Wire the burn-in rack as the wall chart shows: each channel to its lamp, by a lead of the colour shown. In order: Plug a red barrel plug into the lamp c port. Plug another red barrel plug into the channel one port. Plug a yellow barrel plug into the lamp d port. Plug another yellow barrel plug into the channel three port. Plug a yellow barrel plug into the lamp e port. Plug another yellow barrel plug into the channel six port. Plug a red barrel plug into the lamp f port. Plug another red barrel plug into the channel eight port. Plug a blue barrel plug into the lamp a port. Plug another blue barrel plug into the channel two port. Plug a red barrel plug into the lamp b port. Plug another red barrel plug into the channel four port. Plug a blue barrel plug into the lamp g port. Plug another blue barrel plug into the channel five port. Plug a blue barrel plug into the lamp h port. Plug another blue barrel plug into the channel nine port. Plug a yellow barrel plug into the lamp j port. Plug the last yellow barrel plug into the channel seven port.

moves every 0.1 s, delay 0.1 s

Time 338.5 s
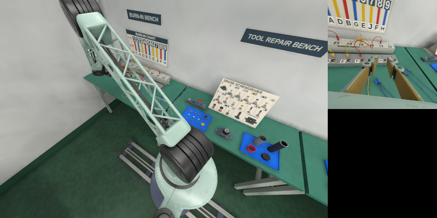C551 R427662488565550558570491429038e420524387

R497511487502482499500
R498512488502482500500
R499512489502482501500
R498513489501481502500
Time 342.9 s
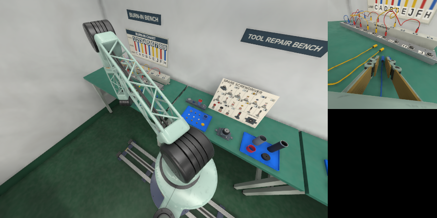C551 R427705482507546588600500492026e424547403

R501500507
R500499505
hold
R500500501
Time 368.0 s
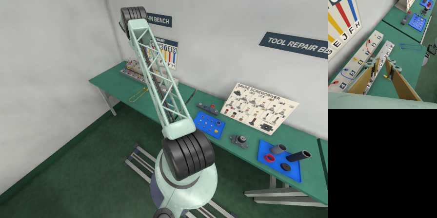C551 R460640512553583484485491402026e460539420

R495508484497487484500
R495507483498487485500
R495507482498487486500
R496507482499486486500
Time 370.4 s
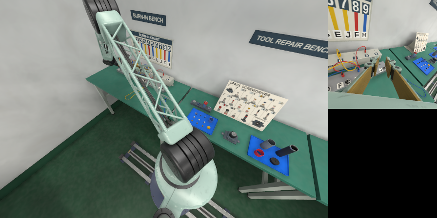C551 R458649491584548524535485408026e435527401

B447500500
B455500500
B466500500
B479500500
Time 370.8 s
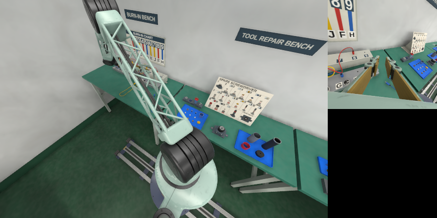C551 R458649491584549525536485408026e434526401

hold
hold
R499501500500499500500 B500500500
R501502496500497499500
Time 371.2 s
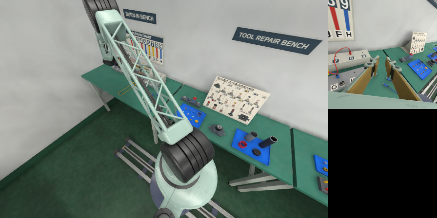C551 R458650491584549525537485408026e436526400

R502503492501493497500
R500507489502488496500
R501509484502485495500
R503510482502484495500
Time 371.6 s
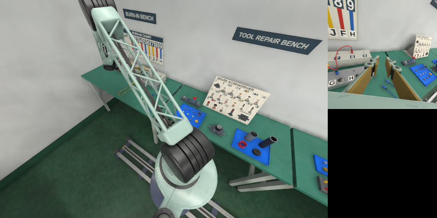C551 R459653486580542543553485416026e433522396

R503511484501483496500
R503510485501483498500
R504511485501484499500
R506512487500484500500
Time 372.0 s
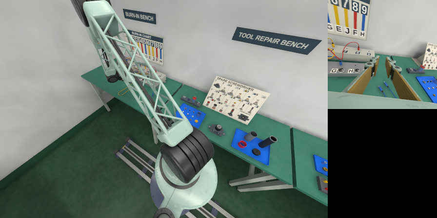C551 R460658479568538564572484433026e431517391

R506512489500483501500
R506511489500483502500
R506513490500484502500
R507513491499484503500
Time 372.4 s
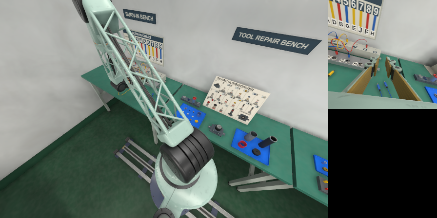C551 R462662475551538578586486451026e434515391

R508514492498483504500
R508515491498484505500
R508517492498484506500
R508521493498484507500
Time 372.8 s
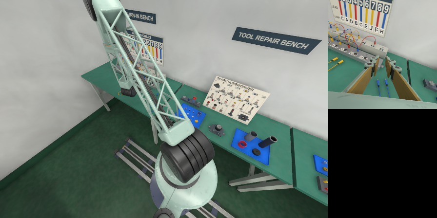C551 R466669471528542586596492473026e443515398

R508525493497484507500
R506535494497486506500
R505543495498490505500
R502540499
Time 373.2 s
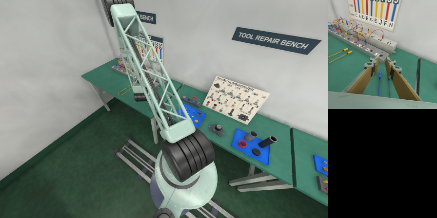C551 R468683468508547588600500492026e452527411

R501530501
R500519501500499500500
R501511501
R501505500
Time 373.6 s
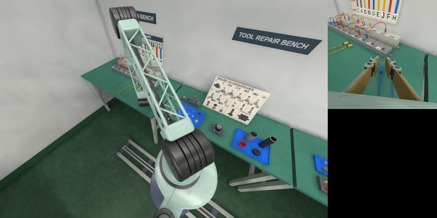C551 R468693468506546588600500493026e452538416

hold
hold
hold
R500508500
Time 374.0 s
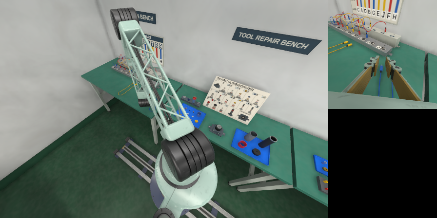C551 R468693468506547588600500493026e452538417

R500516500
R500520500
R500519500
R499515500
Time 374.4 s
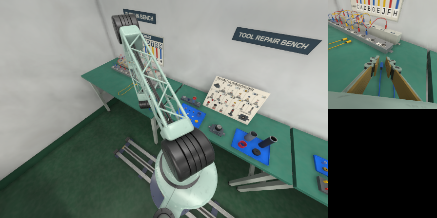C551 R468701468506547588600500493026e451547419

R500511500
R500507499
R500504500
hold
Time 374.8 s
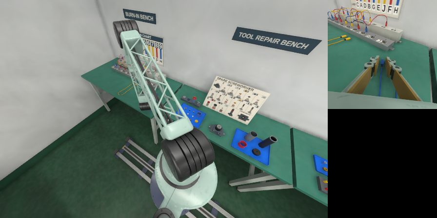C551 R468704468506547588600500493026e450551420

hold
R500500500500500500474
hold
hold
hold
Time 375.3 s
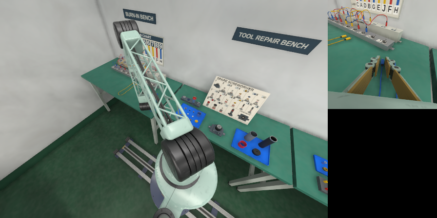C551 R468704468506547588600500493013e450551420

hold
hold
R500499500
R500489501
R499478503499501500500
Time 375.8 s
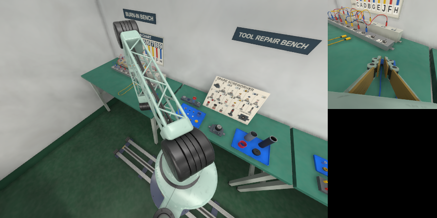C551 R468703468506546588600500493012e450549420

R497471507495504501500
R495470512491507501500
R494471514489510501500
R494474515487512502500
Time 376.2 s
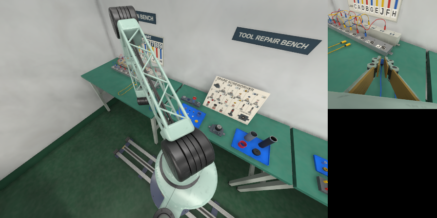C551 R466690473512554583599501485012e452527411

R494478517485513503500
R494481517484513504500
R493483516485512504500
R494486515487511505500
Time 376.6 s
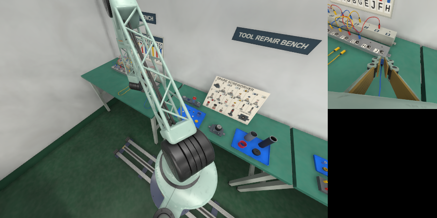C551 R464683479523568569595501468012e456508400

R495489515489510505500
R497491514491509505500
R497492513492508505500
R498493512493507505500
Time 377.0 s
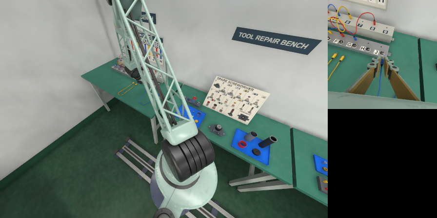C551 R462679485527580553589500454012e461502398

R498494512493507505500
R498495512493507505500
R499495512493507505500
R499495512493507505500
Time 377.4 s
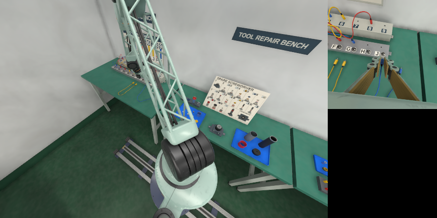C551 R461676491527587542583501444012e465502400

R499496513493508505500
R499496514493509506500
R498496516493509508500
R498496517492510509500
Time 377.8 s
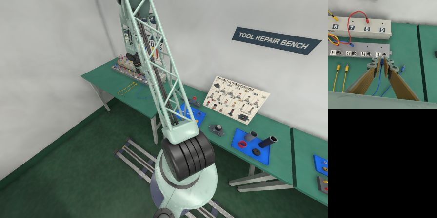C551 R460674497524593527574501432012e469505404

R499497518491511510500
R499498519491512511500
R500499520492512512500
R501500519493512513500
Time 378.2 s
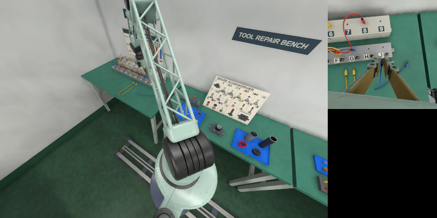C551 R460672505515598512562500422012e476512412

R502502518493512513500
R502502517493512513500
R502504517494513513500
R502505516495513514500
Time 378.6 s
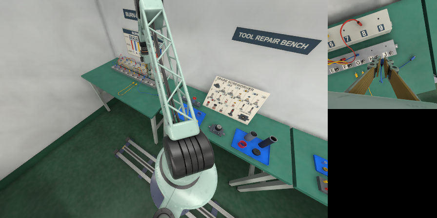C551 R460673512499600500547500412012e485521420

R502506515496513515500
R503507514496513515500
R504508513496513515500
R504510512497513515500
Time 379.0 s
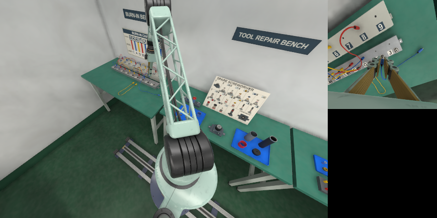C551 R460675519479598495529501404012e496529426

R503514513498513515500
R502517513498512514500
R502521512499510512500
R502523510500508510500
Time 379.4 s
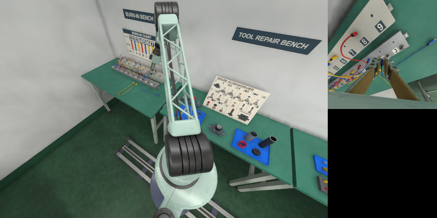C551 R461681525460592496511501401012e505539431

R501522506500505506500
R501519503
R500514500
R501507500
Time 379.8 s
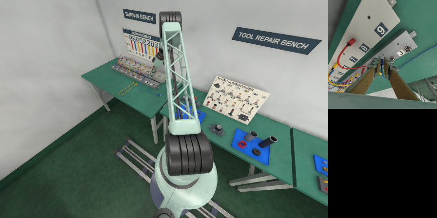C551 R461689528453588498506501400012e508545434

R501503499
hold
hold
hold
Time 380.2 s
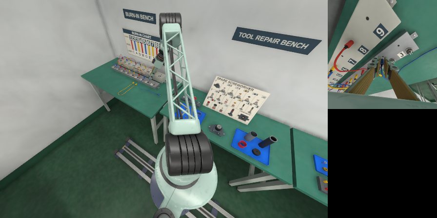C551 R461690528453589499506501400012e508545434

R501503500500500501500
R502505499500500502500
R501506499
R501505499
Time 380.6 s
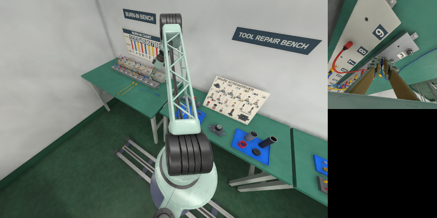C551 R462692527452588499506501400012e508547435

R500506500
R500507500
R500509500
R500511500
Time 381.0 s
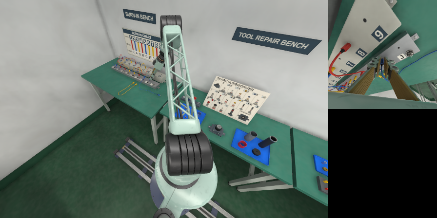C551 R462694528452588498506501400012e509549435

R500511500
R500510500
R499503500
R500499500
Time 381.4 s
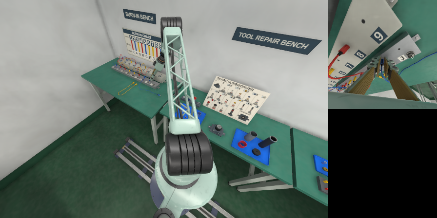C551 R462696528451587498505501400012e509550436

hold
R500499500
hold
hold
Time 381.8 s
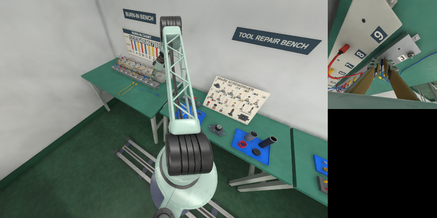C551 R462696527452588498506501400012e509549435

R500499500500500500513
hold
hold
hold
hold
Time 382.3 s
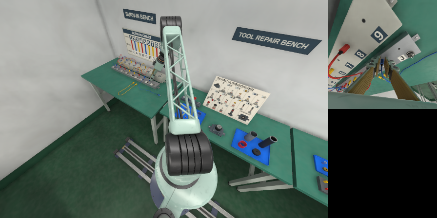C551 R462695527452588499506501400026e508549435

hold
R501494499
R503483498
R505469497500501499500
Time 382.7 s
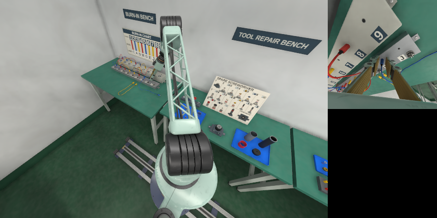C551 R462692527452588499505502400026e509546434

R506457495500501498500
R505450493499501494500
R504450491499502488500
R502459488499504483500
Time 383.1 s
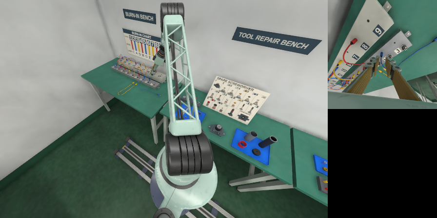C551 R464675525457590501503502400026e507528427

R502469485499504481500
R503480482499504480500
R503489480498505480500
R503496479498505480500
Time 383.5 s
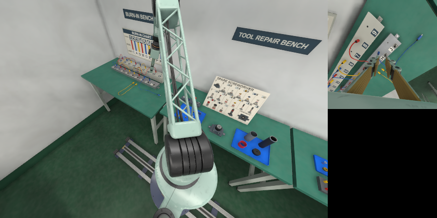C551 R466662517484599503495502400026e496513418

R504502478497504479500
R504504478497504479500
R504505479497505479500
R504505479497505479500
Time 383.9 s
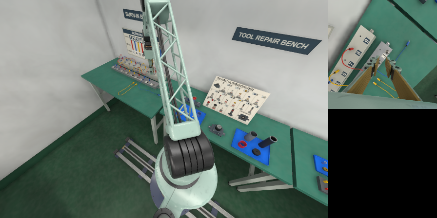C551 R468663508507600501489501401026e484511414

R503506479497505479500
R504506479496505480500
R505507480496505480500
R505508480496505480500
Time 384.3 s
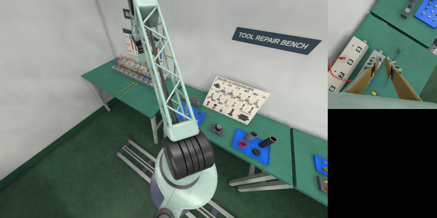C551 R470665499533594495482501402026e472517413

R505508480495505479500
R506509480495505479500
R506511480494505480500
R506510480494505480500
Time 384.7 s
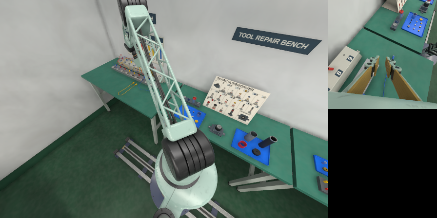C551 R473668490556582486475501403026e461530416

R507512480494505480500
R508514478493505480500
R511516475493505480500
R512524474494504482500
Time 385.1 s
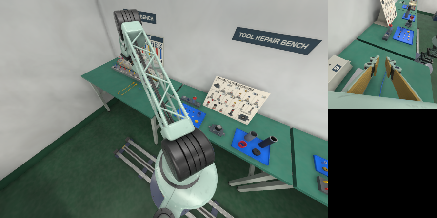C551 R476673481573563475468500405026e452548420

R512534473494504485500
R510538479495503490500
R506535490
R502525497500500498500
